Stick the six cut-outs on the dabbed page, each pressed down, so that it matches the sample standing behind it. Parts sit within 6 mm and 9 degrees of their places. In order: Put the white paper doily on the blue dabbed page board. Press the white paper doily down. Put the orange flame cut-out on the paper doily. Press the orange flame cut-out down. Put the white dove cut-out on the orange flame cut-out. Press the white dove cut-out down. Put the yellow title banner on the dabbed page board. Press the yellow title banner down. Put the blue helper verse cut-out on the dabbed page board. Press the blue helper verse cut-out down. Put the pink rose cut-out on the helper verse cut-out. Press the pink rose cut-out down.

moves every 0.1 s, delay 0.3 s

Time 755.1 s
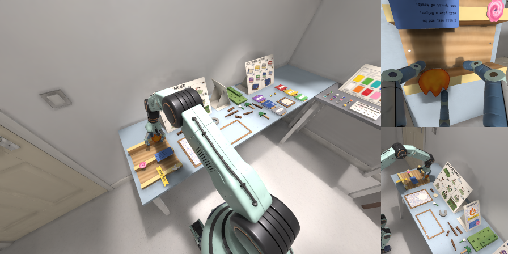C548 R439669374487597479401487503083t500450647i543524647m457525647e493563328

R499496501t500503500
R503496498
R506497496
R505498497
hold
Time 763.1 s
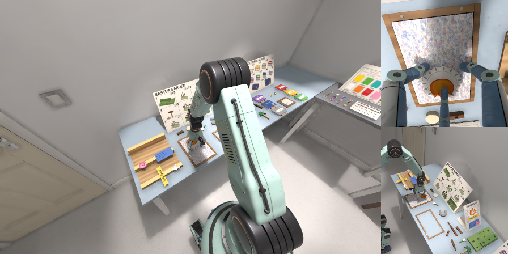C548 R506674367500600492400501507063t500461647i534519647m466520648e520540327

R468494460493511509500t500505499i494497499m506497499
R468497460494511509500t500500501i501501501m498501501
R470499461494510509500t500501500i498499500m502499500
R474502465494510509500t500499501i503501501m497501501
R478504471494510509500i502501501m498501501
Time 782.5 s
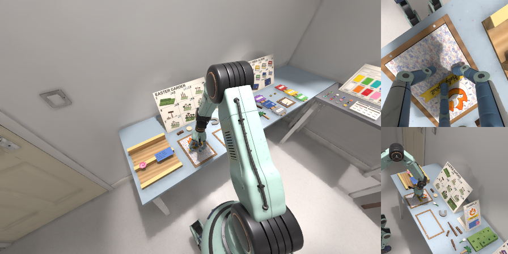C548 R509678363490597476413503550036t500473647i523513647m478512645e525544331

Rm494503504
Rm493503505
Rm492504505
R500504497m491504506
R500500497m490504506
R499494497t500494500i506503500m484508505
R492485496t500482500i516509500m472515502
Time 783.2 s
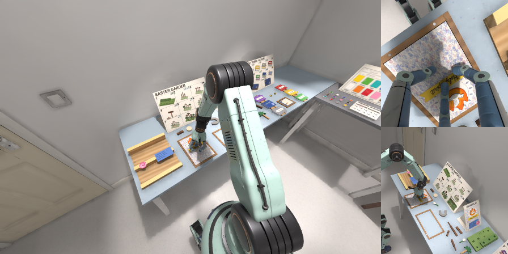C548 R509678363490597477413502550035t500473647i523513647m480512644e525544332

R484477495500500502500t500480500i518510500m469517499
R472476492501499503500m487507498
R461480488502499503500m501500498
R454485487502499503500m508496499
R453490487502499504500
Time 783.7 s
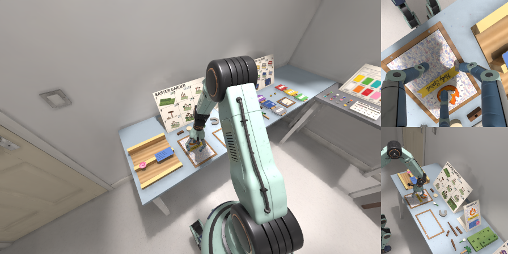C548 R503669361488597478413501549084t500453647i539522647m450528648e523538326

R453493487502500504500
R454495487502500504500
R454498486502499504500
R455500487502499504500
R460502489502499504500
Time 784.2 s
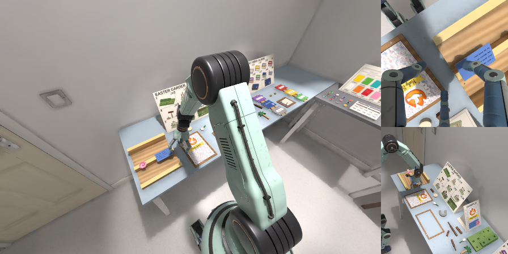C548 R477664354483597482413494548081t500452647i542524647m458524647e513534318

R467503491502500504500
R476504493502500503500
R485505495
R493504498501500502500
R498503500
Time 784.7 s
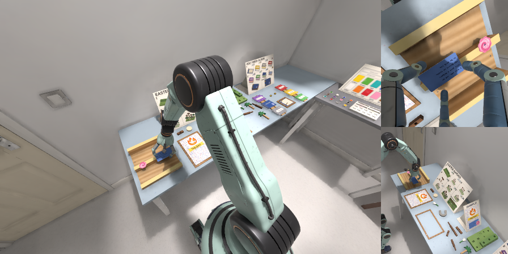C548 R458665348478596485413487547081t500452647i542524647m458524647e505536315

hold
hold
hold
hold
hold
R499506499499499499500
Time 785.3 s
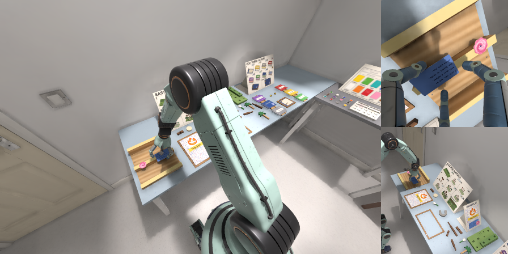C548 R456666347476596486413485547081t500452647i542524647m458524647e504537315

R497512499
R497513500
R498512501
R498509504
R496506506
R497503505
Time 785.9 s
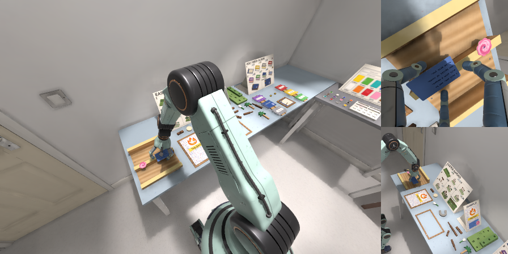C548 R455670347477596485412486546081t500452647i542524647m458524647e502539316

R498500503
R499497502
R500496500t500501500
R502496497
R503497494
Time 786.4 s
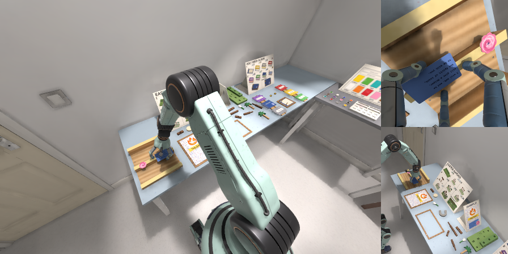C548 R454673349477596485412486546081t500451647i542524647m458524647e500542318

hold
R501500498
hold
Rt500510500i495498500m509495500
hold
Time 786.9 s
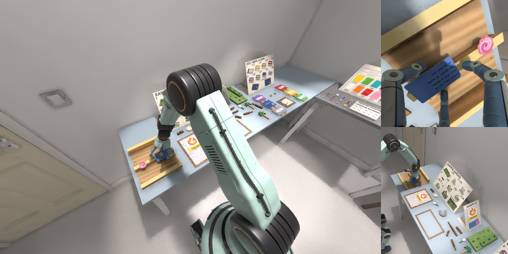C548 R454671348477596485412486546081t500452647i542524647m458524647e501541317

Rt500505500i496498500m505498500
Rt500501500i496497500
Ri496497500
Rt500502499i498499500m503498499
hold
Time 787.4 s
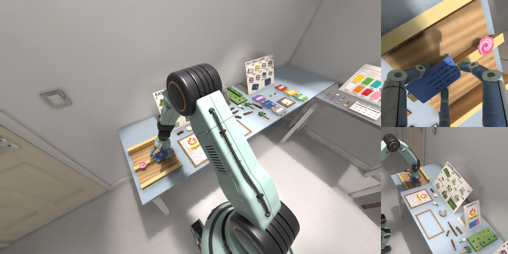C548 R455671348477596485412486546068t500459647i538522647m465521647e501541317

Rt500503499m504497499
Rt500503500m503497500
Rm502497500
hold
R500499500
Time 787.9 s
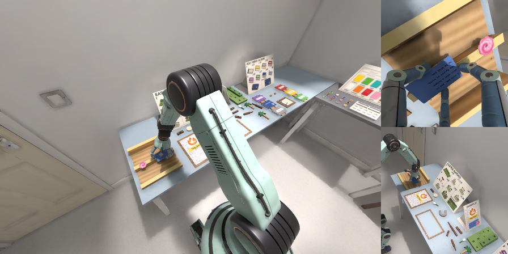C548 R455671348477596485412486546064t500460646i535520647m466521647e501541317

R500497500
R500494500
R500490500
R507488501
R520487502500501499500
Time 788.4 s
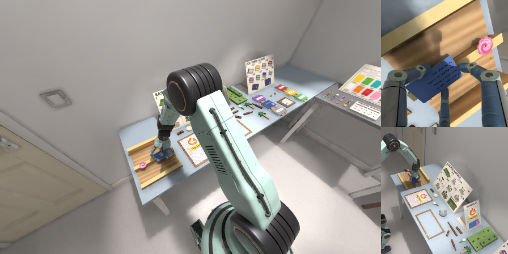C548 R455671348477596485412486546064t500460647i535520647m466521647e501540317

R534489503501501498500
R545494502502500498500
R551498503502501497500
R552500504501501497500
R551502504501501497500
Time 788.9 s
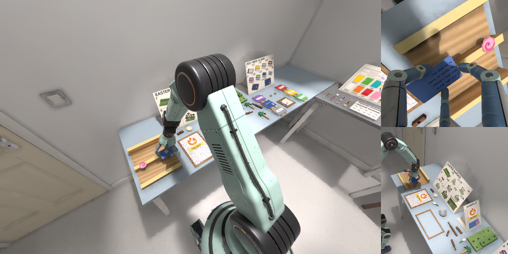C548 R465665349478597486413487547064t500460647i535520647m466521647e507535315

R552505504502501497500
R552509503502501496500
R550512503502500496500
R545515503501500496500
R538519503501501496500
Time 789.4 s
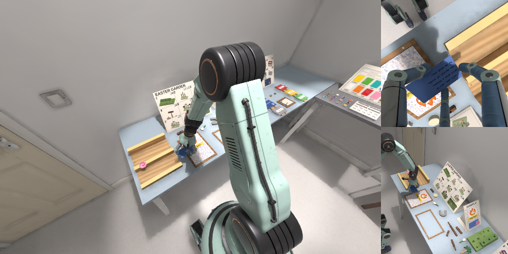C548 R496666351482598490413489548064t500460647i535520647m466521647e521529316

R526519502502501497500
R514517500
R506512500501500498500
R502506500
R500502500
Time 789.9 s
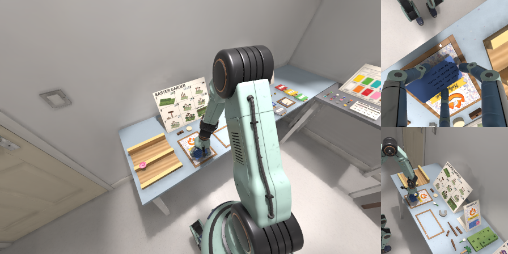C548 R513674352487599493413492549064t500460647i535520647m466521647e527532321

R500501500
hold
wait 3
R500504500500501500500
R500507499t500502500
Rt500501500m500499500
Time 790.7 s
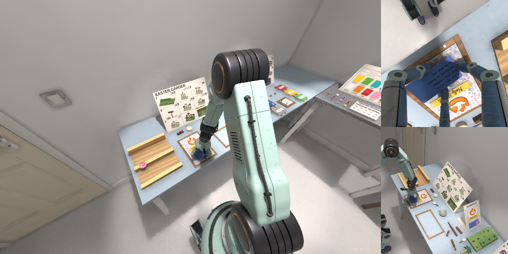C548 R514677352488599493413493549064t500460647i535520647m466521647e527534324

Rt500499500i501501500m499501500
Rt500496500i503502500m497502500
Rt500494500i505503500m495503500
Rt500492500m493503500
Rt500492500m493502500
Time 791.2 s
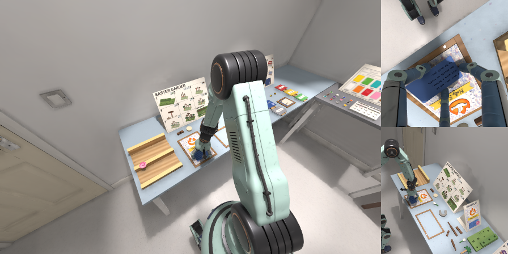C548 R514679352488599493413493549066t500460647i536521647m465522647e526535325

Rt500493500i502501500m494502500
Rm495501500
Rm496501500
hold
Rt500499501
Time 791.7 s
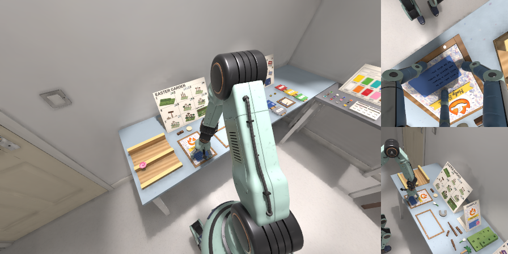C548 R514679352488599493413493549078t500452646i540523647m460524646e526535324

Rm498500501
R500501501501500501500
R498498502503500501500t500499500
R497495504506500501500m500499500
R493494509508500500500t500501500m502499500
R489496513507500500500t500502500m503499500
R487498516505500500500
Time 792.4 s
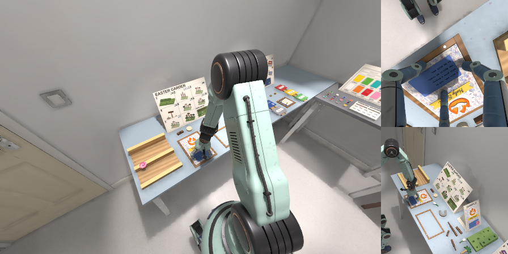C548 R514678352488599496413491549081t500451647i540524647m456524647e526534323

R488500516
R492503510
R497506503
R500508501
R500510501
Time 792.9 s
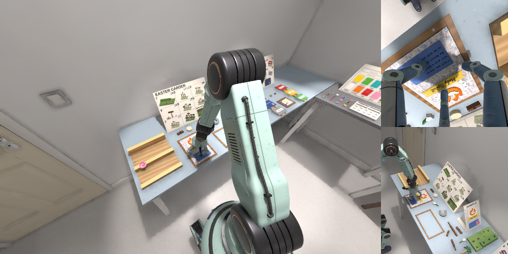C548 R509677359488599505413487548078t500453647i541524647m459523647e524534323

R499510501500500501500
hold
Rt500495503
Rt500494503
Rt500493503
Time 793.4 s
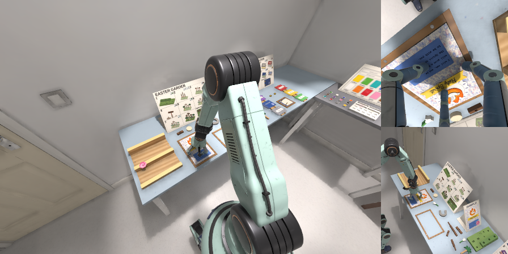C548 R509678360490599505413489549075t500457645i541524647m459523647e523536325

Rt500493503
hold
R498503502t500493504
R497497502t500501503i496497500m505498500
R489487499500501504500t500503501
R478477494499500505500t500505499i496497500m505497500
R467476488498499505500t500507499i496498500m505497500
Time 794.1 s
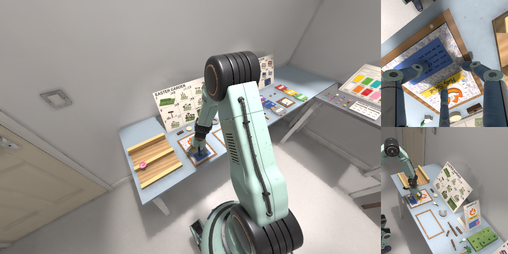C548 R508678360490599504413489548077t500455646i541524647m459523647e522536324

R457481485497499504500i495498500m504497499
R452486483496499504500t500502499i497499499
R450489482495499504500t500506498i493496498m507496498
R451492482496499504500t500501500i499499500m501500500
R450493482496499505500
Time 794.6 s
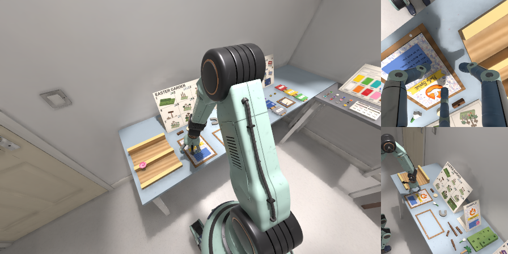C548 R495669355485599501413486548062t500462647i535520647m466520647e519530316

R451495482495499505500
R451496482496499504500t500499500
R451498482496499504500
R450499482495499505500
R450500482495499505500
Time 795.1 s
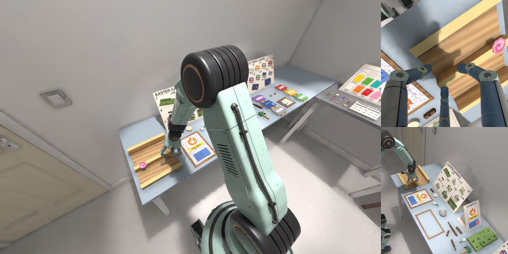C548 R468664345478597493414484548057t500464647i532518646m469518646e509530311

R452502482496499504500
R458503484496499504500
R463503487496499504500
R473504491497499504500
R483504494498499503500
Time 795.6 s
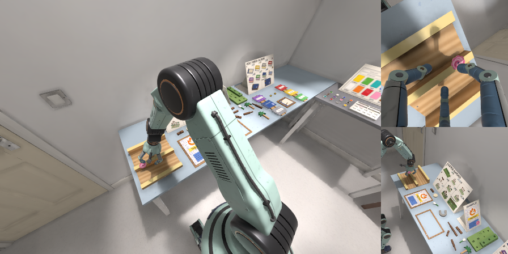C548 R439664334472595485414482548058t500463646i532519646m468519646e496536308

R492504497
hold
R500501500
R500501500
hold
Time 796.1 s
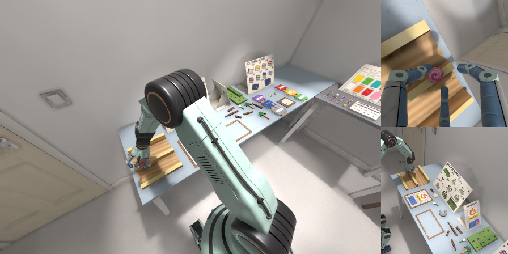C548 R428666330468593481414480547058t500463646i532519646m468519646e492540308

hold
hold
R500507500
R500513500499500500500
R500515501
R500512502
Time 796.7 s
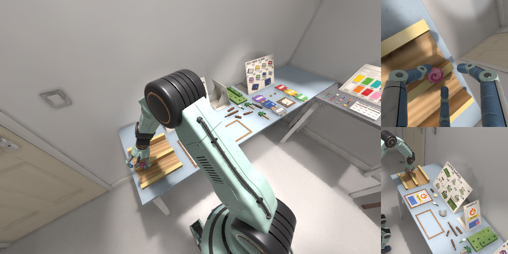C548 R428666330467593481414480547058t500463646i532519646m468519646e491540308

R498509503
R497506505
R497503505
R498501503
R499498502
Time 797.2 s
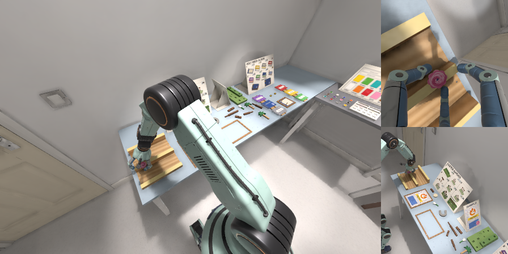C548 R428672331468592480414480548058t500463646i532519646m468519646e489545311

R500496501
R501495498
R503497495
R503499496
R501500498
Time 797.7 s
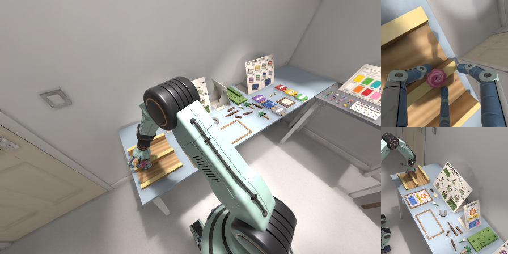C548 R427672332467592480414480547058t500463646i532519646m468519646e489546311

hold
Rt500505500i495497500m505497500
Rt500501500i499499500m501499500
Rt500501500i498499500m501499500
Rt500505500i496498500m504498500
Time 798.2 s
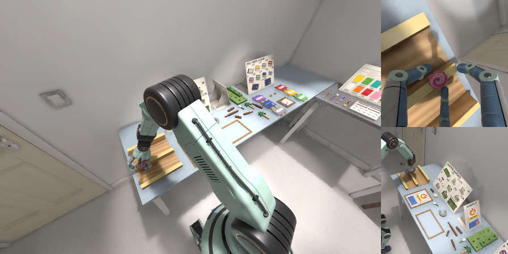C548 R428671331467592480414480548056t500464646i531518646m469518646e489544310

Rt500505500m504498500
Rt500505500i496498500m504498500
Rt500502500i499499500m501499500
hold
Ri499499500m502498500
hold
